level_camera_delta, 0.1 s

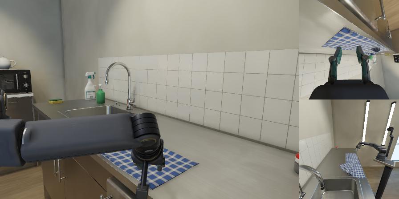R 5 275 527, 5 69 72, -100 -1 8, 42. Camera 1247, 0 17 99, 100 -2 0

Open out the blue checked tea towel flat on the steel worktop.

R506530509499498500500
